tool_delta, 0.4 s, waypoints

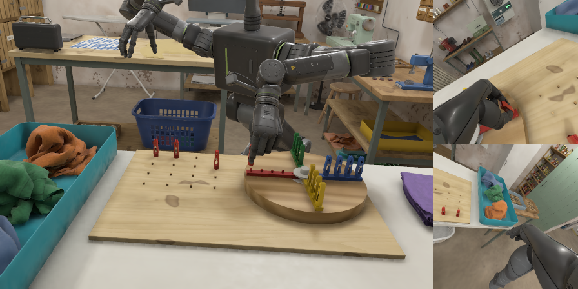R -244 237 1235, 0 100 0, -62 0 -78, 96, tips 15 -12 123, 21 106 124, 4 106 125, -13 107 122, -28 104 102. L 110 413 824, -15 99 -3, -2 2 100, 0, tips 15 -34 124, 16 -54 126, 6 -44 68, -10 -40 59, -21 -40 54. Base. Camera 510, 2 42 91, 100 -4 0

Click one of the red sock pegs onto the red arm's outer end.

R499501500500500500500 L498500502500499500501t502486495i503512495m500499495r499499498l500498497 B500500500
